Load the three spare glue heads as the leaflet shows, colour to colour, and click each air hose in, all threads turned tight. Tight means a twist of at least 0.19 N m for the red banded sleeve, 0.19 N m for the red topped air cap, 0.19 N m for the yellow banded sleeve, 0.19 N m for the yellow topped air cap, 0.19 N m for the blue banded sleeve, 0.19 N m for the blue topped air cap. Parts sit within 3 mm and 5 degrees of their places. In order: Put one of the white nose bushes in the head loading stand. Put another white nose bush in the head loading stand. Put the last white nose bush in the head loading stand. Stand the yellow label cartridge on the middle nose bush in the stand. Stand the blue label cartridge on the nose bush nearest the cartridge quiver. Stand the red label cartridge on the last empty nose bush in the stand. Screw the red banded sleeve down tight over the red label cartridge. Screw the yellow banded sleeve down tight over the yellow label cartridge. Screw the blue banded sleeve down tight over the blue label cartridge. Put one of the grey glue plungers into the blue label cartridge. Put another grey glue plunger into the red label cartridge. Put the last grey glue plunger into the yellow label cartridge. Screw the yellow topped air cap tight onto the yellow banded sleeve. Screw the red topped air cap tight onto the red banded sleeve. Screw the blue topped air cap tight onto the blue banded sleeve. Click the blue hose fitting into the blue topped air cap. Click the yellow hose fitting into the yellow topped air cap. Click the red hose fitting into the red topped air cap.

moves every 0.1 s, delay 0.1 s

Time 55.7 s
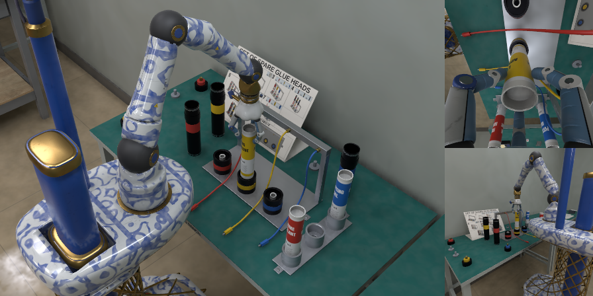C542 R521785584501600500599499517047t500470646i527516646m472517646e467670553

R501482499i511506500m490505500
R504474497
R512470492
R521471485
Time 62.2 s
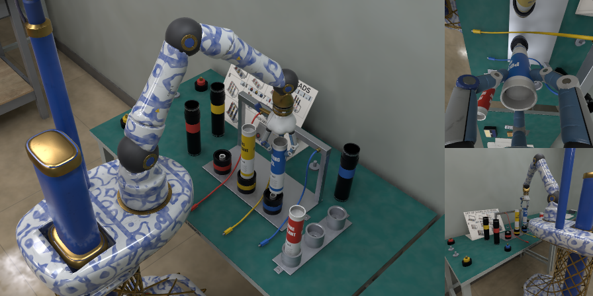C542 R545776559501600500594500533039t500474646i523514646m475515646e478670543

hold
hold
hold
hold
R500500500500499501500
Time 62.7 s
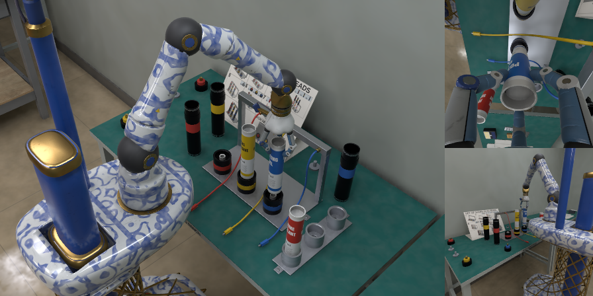C542 R543778560500600500594500533039t500474646i523514646m475515646e477670544

R500502501499499502500
R501504501499500501500
R501505501
R500504500
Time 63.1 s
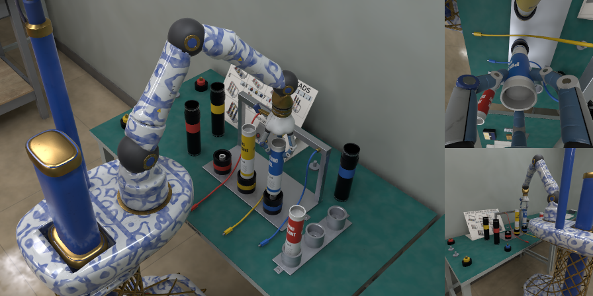C542 R544779561499600499594502534039t500474646i523514646m475515646e479671545

R499504499
R499504499
R500505500
R500505500
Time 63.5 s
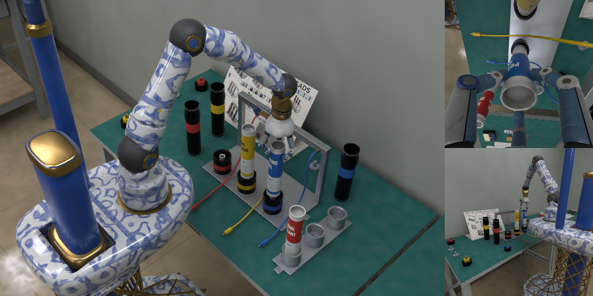C542 R543782560499600499594502534039t500474646i523514646m475515646e480671545

R500505500
R500504500
R500504500
R500504500
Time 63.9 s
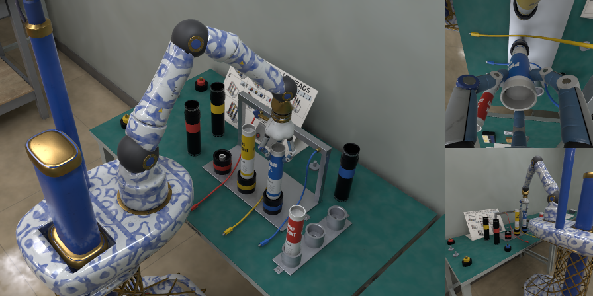C542 R544784560499600499594502534039t500474646i523514646m475515646e481672546

R499504500
R499506500
R500499500i465480476m537475474
hold
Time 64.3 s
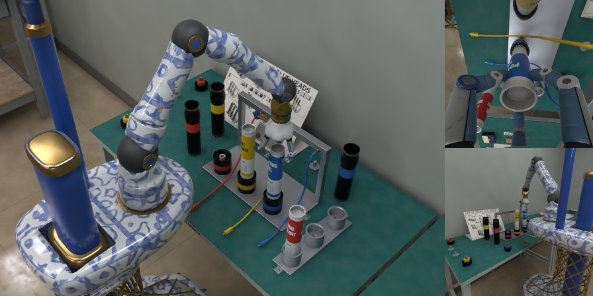C542 R543785560499600499594501534039t500474646i523514645m474515646e481673546

hold
R500499500
hold
hold
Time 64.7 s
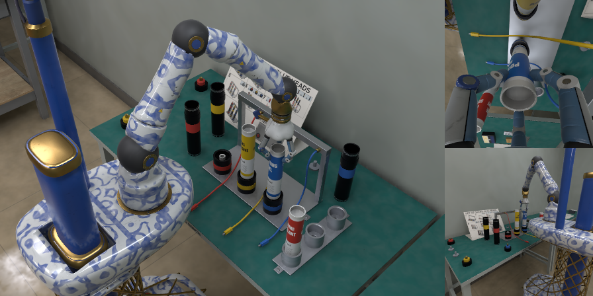C542 R544785560499600499594502534039t500474646i522514645m474515646e481673546

R499500500500502500500t500516493i481488490m521486490
R499500500500505500500t500499500i499500500m501500500
R500500500500506500500i501500500m499500500
R500500500500506500500t500499500i501501500m499501500
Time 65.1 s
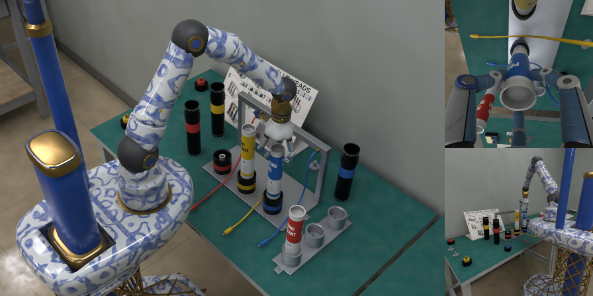C542 R543785560499600499596502529042t500472646i524514646m473516646e481673546

R500500499500506500500t500499500i501501500m499501500
R500500499500505500500t500498500i501501500m498501500
R500496500t500491500i508505500m493504500
R500491500500501500500t500485500i513507500m488506500
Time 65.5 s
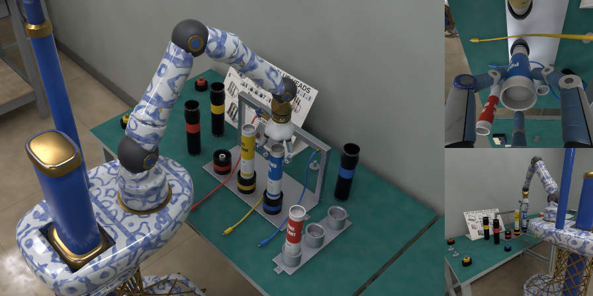C542 R543785560499600499598502522046t500470646i526515646m471517647e481673547

R500482499t500485500i514508500m489506500
R501475496
R504471488i505502500
R507472478
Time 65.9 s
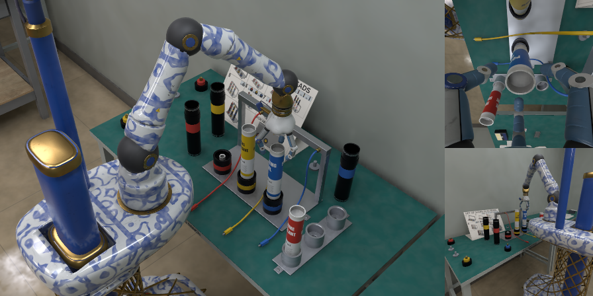C542 R544776559499600499598501521076t500454646i539523646m460523647e478670545

R509481465500499500500
R511492454
R512504447500498500500
R511513443500498500500
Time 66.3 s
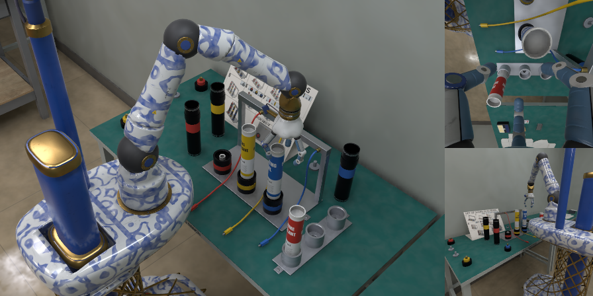C542 R548770543499600500597501523077t500454646i540523646m459523647e477668538

R510518442500498500500
R509520443500498499500
R508519450500498499500
R507516458500498499500
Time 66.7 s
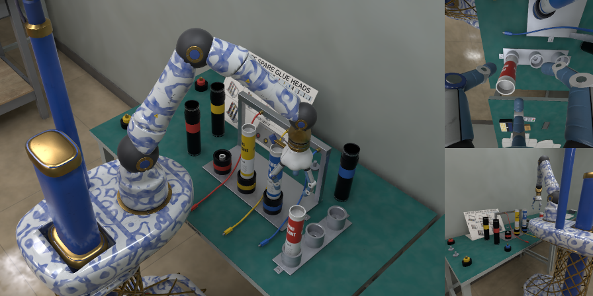C542 R553778519499600500597501526077t500454646i540523646m459523647e485670531

R506511470
R503507481499499500500
R501503491
hold
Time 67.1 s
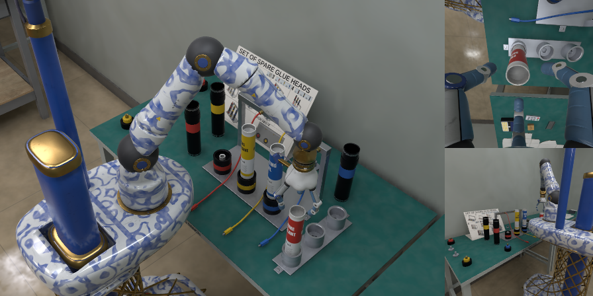C542 R556782507499600500596501528077t500454646i540523646m459523647e491673526

R500500500500500499500
R500500500
hold
Rt500503500i498499500m502499500
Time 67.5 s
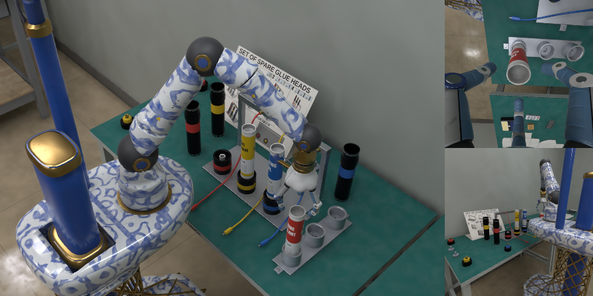C542 R556782507500600500596500528077t500454646i540523646m459523647e491673526

R500504500t500505500i496498500m504497500
R501509499t500505500
R501516499t500505500i496498500m504497500
R501521499t500505500i496498500m505498500
R500524500t500505500i496498500m505498500
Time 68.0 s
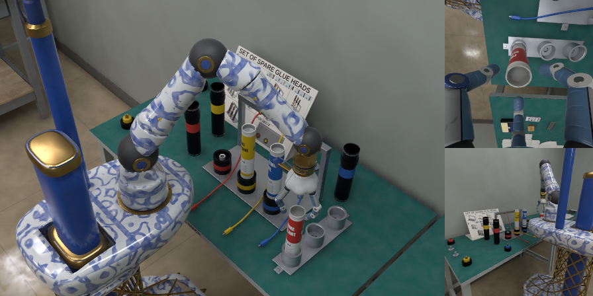C542 R556786507500600500596500528068t500459646i537521646m463521647e494675526

R500524500t500505500i496498500m505498500
R500519500t500505500i496498500m504497500
R500511500t500505500i496498500m504497500
R499505500t500505500i496498500m504497500
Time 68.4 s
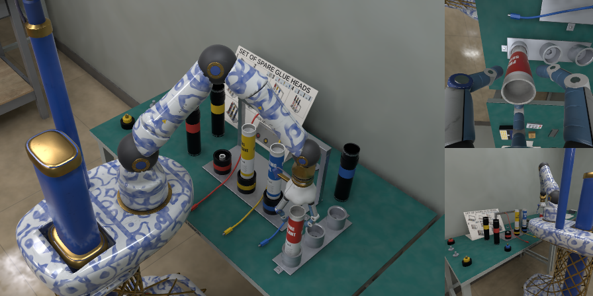C542 R556796506500600500596500528057t500465646i532519646m468518647e499679526

Rt500505500i496498500m505498500
Rt500505500i497498500m505498500
Rt500505500i497498500m505498500
Rt500499500i497498501m500499500
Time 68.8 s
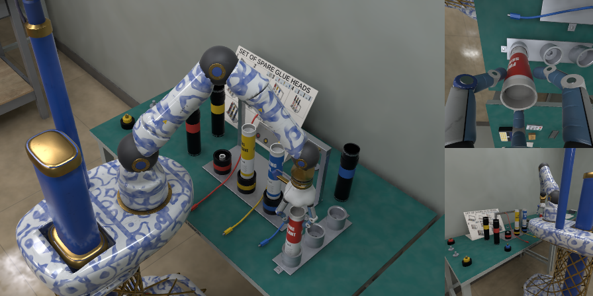C542 R556797506500600500596500528046t500471647i528517646m473516647e499679526

Rt500499500i497498501
Ri496498500
Ri495497500
Rt500508497i490494496m510494496
Rt500520492i477486488m526486488
Rt500530485i465480476m537479476
Rt500531484i464479474m539478474
Rm537478474
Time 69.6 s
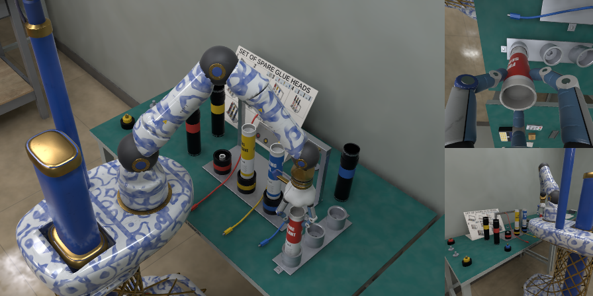C542 R556797506500600500596500528039t500473646i523513646m475515646e499679526

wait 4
R500498500
hold
hold
hold
R500494500
R500489500
R500480500
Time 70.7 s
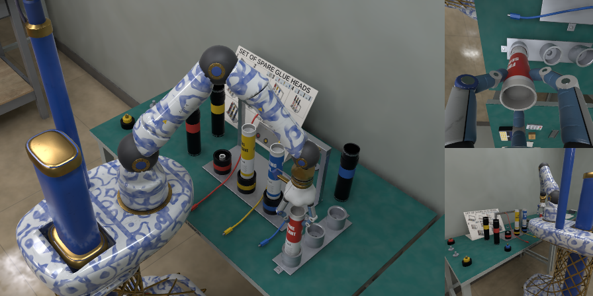C542 R556796506500600500596500528039t500473646i523513646m475515646e499679526

R499472501
R496467506e482487506
R491466512
R484470524500499501500
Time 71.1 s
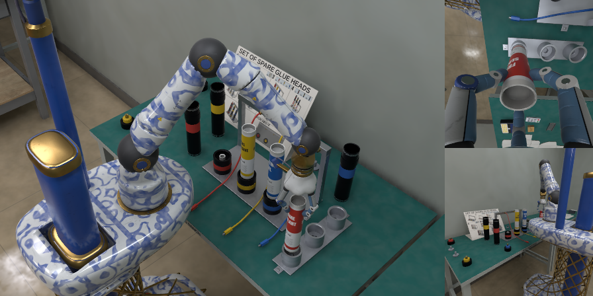C542 R555784508500600500596500528039t500473646i523513646m475515646e493674527

R477476533500498501500
R470482542i464480474m536477474
R465486547500498500500
R463489549500497501500
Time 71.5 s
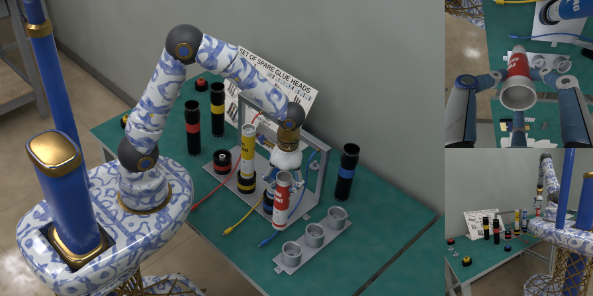C542 R544775523501600500595499530039t500473646i523513646m475514646e479666530

R462491548
R461491549500498501500
R461491548500497501500
R462491548
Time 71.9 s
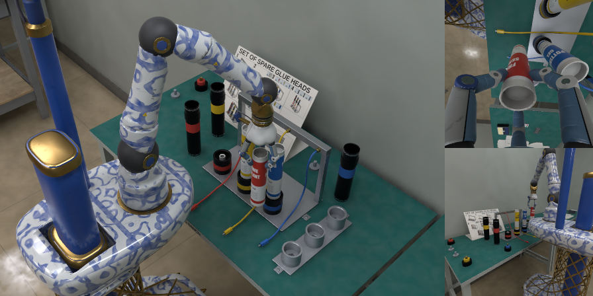C542 R527771543501600499594500534039t500473646i522513646m474514646e464661528

R464493550501498501500
R466495553501497500500
R469498554
R475502556500498501500
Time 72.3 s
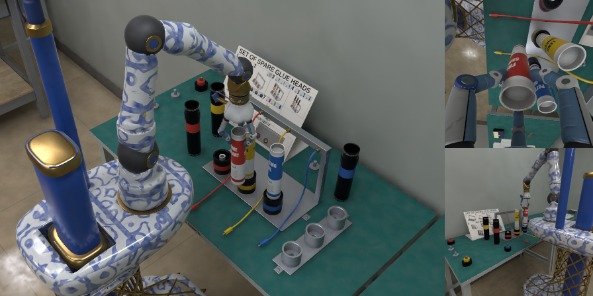C542 R511769565501600499593499537039t500473646i522513646m474514646e456659527

R480505558
R484509561501498501500
R488511560
R491513554501499500500
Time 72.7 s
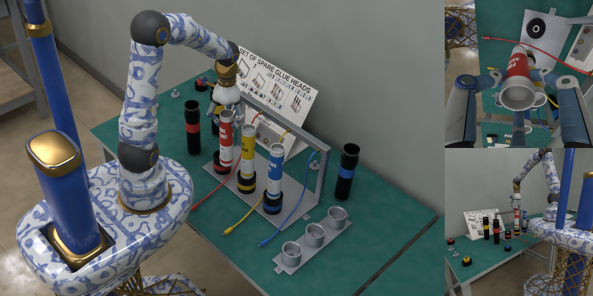C542 R502772589500600499592501539039t500473646i522513646m474514646e457662538

R494512546
R497509533
R499506521502499500500
R500503510
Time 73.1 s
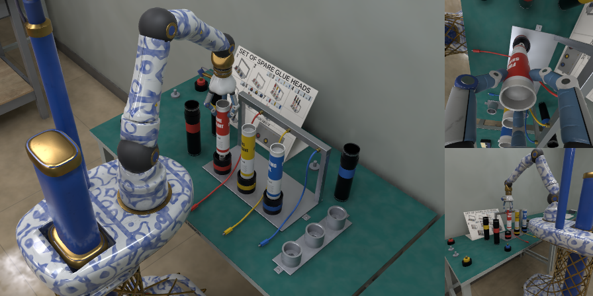C542 R499777606500600499592501540039t500473646i522513646m474514646e460667551

hold
hold
hold
hold
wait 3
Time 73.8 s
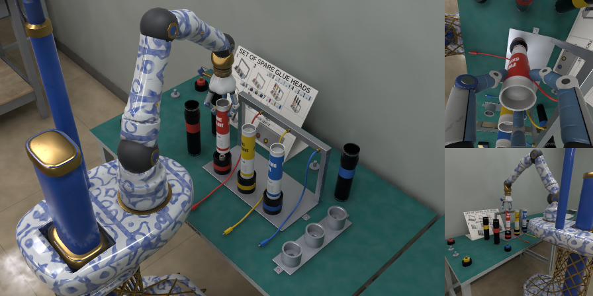C542 R499777608500600500591500541039t500473646i522513646m474514646e461668553

R500500500499500500500i465479475m537477474
R499501501498500500500
R498503502
R499504501
R499504500
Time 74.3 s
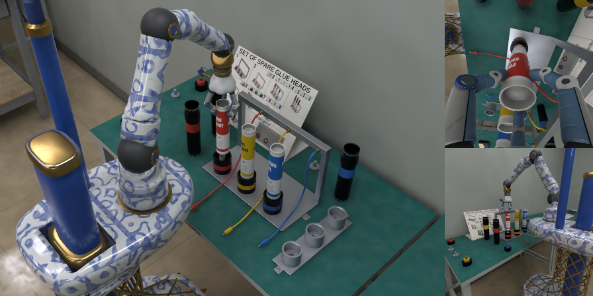C542 R499778608500600499591501541039t500473646i522513646m474514646e461669554

R500504500
R500505500
R500505499
R500504499
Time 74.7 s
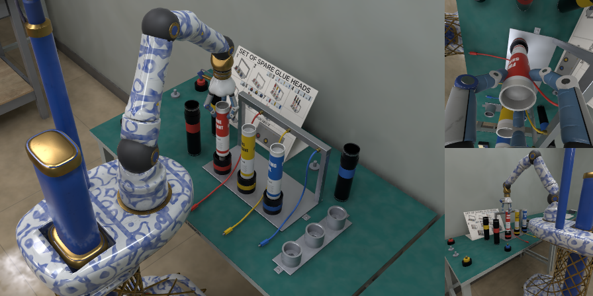C542 R499781609500600499591501541039t500473646i522513646m474514646e461670556

R500503500
R500504500
R500505500
R500504500
